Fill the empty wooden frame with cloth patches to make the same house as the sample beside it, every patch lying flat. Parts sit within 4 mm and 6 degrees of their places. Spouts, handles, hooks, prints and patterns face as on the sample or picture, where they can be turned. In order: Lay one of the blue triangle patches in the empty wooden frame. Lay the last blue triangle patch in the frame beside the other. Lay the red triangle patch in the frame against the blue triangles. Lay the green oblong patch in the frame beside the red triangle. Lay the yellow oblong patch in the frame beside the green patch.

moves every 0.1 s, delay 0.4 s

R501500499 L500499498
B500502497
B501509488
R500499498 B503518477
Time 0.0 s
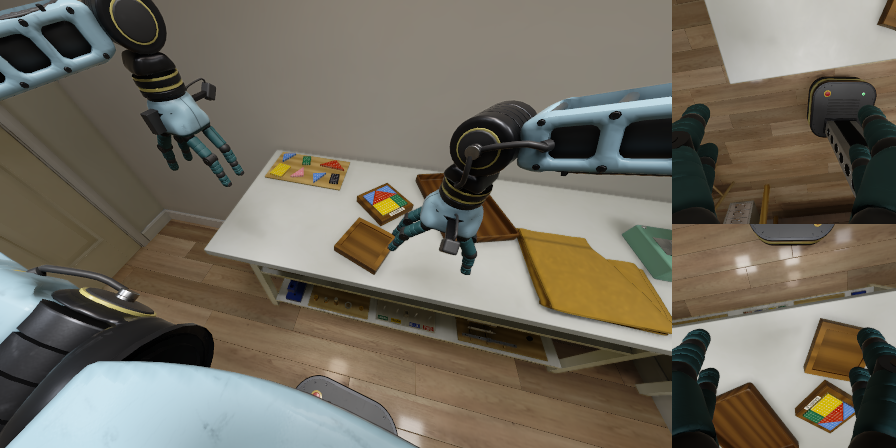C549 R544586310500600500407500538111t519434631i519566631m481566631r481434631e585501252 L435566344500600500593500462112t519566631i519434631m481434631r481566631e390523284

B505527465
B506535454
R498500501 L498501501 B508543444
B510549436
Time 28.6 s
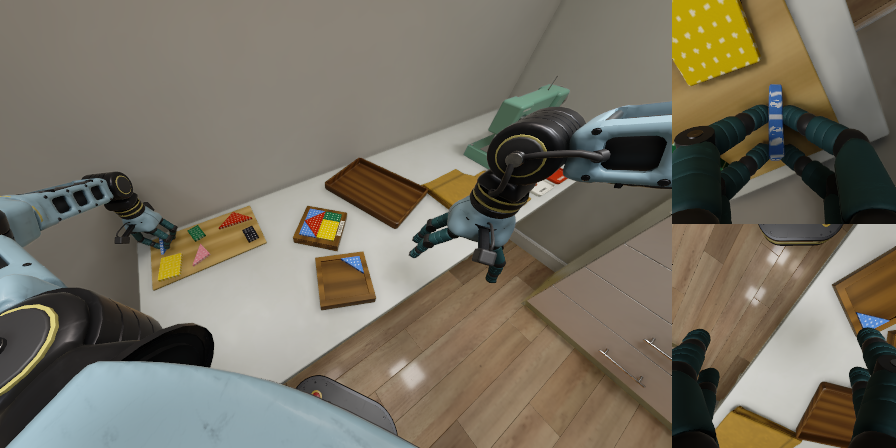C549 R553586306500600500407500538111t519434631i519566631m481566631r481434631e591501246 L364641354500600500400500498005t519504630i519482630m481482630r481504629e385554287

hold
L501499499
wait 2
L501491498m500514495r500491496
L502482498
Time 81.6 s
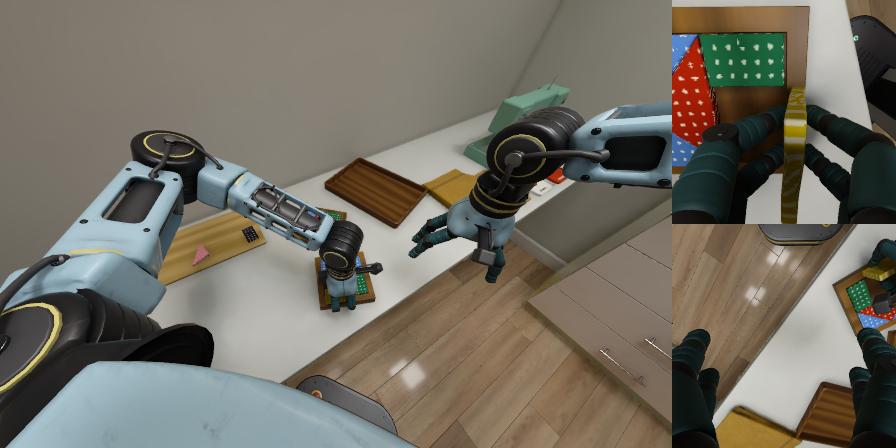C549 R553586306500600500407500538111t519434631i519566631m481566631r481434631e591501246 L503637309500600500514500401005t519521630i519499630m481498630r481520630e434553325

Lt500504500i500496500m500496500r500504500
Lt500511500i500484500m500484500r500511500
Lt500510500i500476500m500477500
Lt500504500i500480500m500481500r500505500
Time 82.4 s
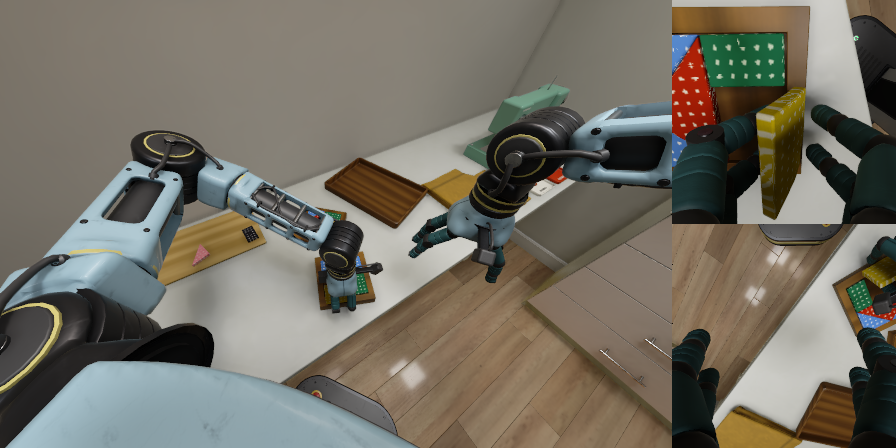C549 R553586306500600500407500538111t519434631i519566631m481566631r481434631e591501246 L503637309500600500514500401030t519530630i519484631m481484631r481529631e434553325

L499487505
L498490507
L498493510501500500500
L498498510t500511500i500489500m500488500r500512500
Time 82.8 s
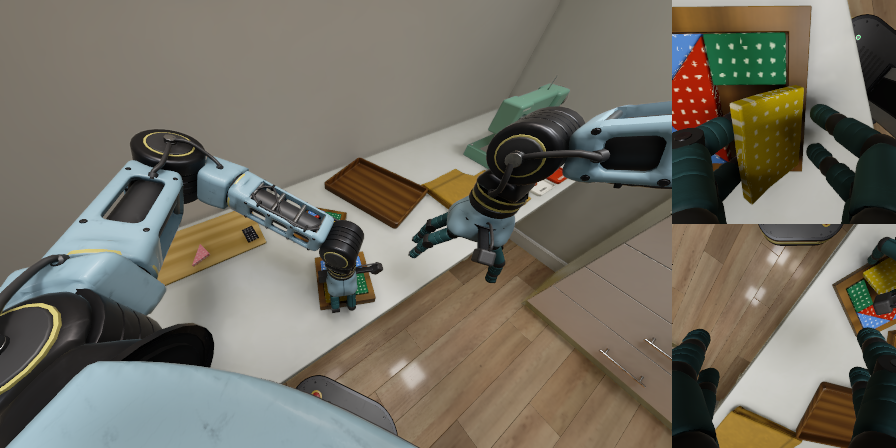C549 R553586306500600500407500538111t519434631i519566631m481566631r481434631e591501246 L502636309499600502514502401039t519528631i519473631m481473631r481528631e434552325

L499504507502500500500t500515500i500485500m500485500r500515500
L500508503503500501500
L500510500
L500509501
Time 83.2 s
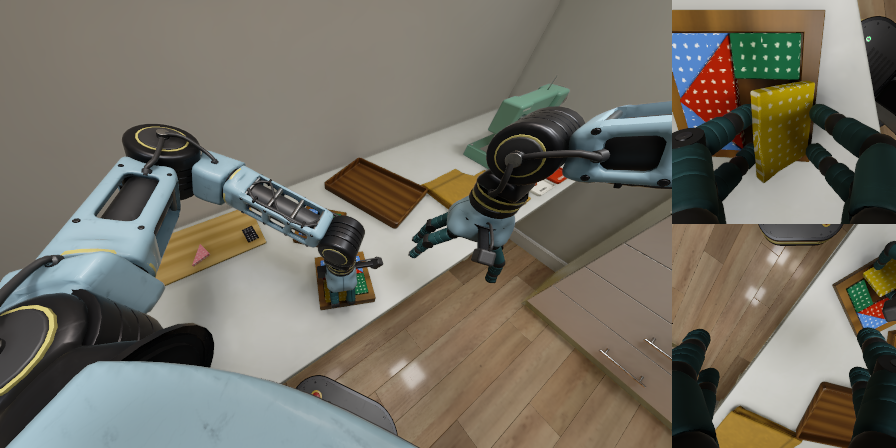C549 R553586306500600500407500538111t519434631i519566631m481566631r481434631e591501246 L502632312499600507516507401039t519528631i519472632m481473631r481527631e433550325

L499506504501500500500m500498500
L498503507r500501500
L498501507
L499500506
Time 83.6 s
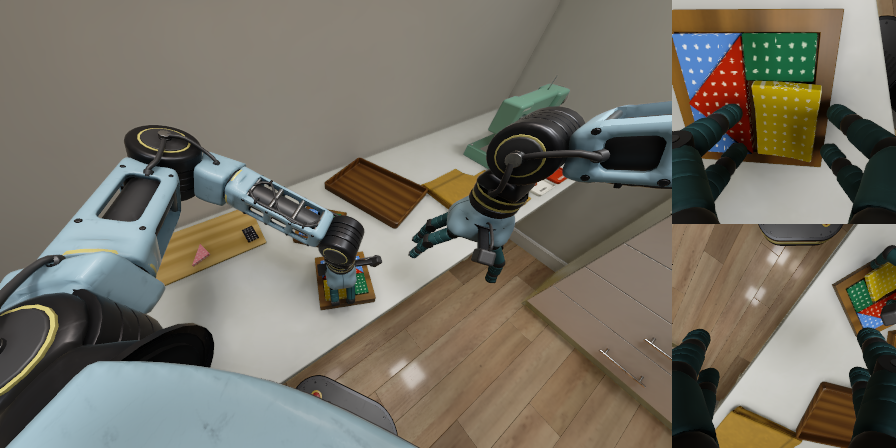C549 R553586306500600500407500538111t519434631i519566631m481566631r481434631e591501246 L502634314498600509515509402067t519542631i519459632m481459631r481541631e434551325

L499499504
hold
hold
L500500499
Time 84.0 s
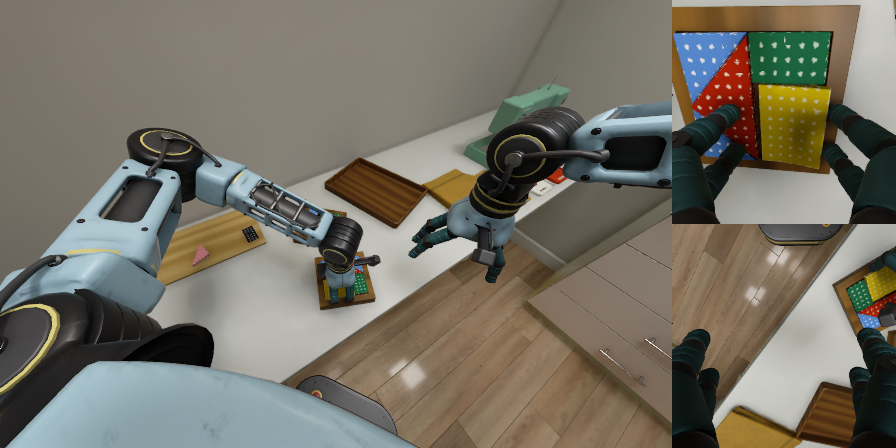C549 R553586306500600500407500538111t519434631i519566631m481566631r481434631e591501246 L501636316498600510516510402068t519542631i519458632m481458631r481542631e433552325

hold
hold
hold
L500492498e500493501
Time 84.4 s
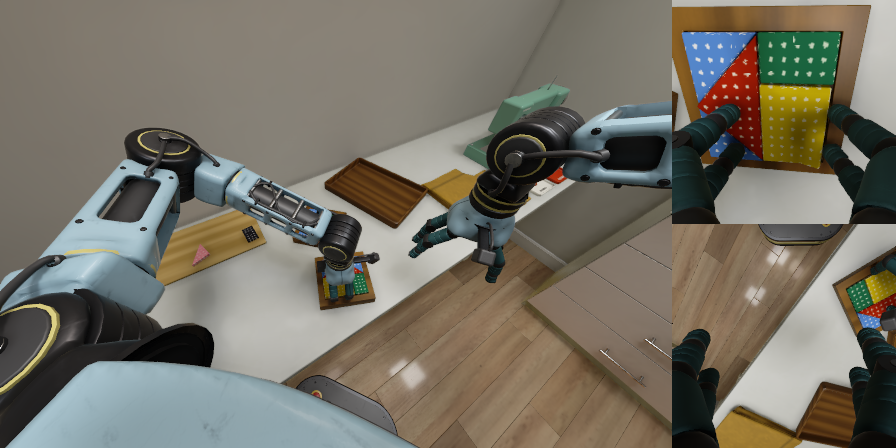C549 R553586306500600500407500538111t519434631i519566631m481566631r481434631e591501246 L501636317498600510515510402068t519542631i519458632m481458631r481542631e433552325

L500484497500500499500
L501474498500500495500
L501469501500500488500t500506500i500494500m500494500r500506500
L500465506500501478500
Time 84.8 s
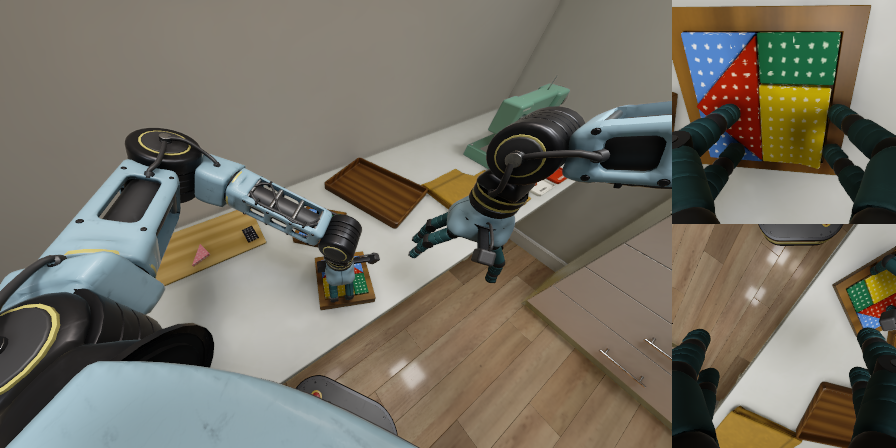C549 R553586306500600500407500538111t519434631i519566631m481566631r481434631e591501246 L501636317498600510515510402068t519542631i519458632m481458631r481542631e433552325

L500464510500501471500
L499466512500502469500
L500470512500502471500
L501477509500502477500
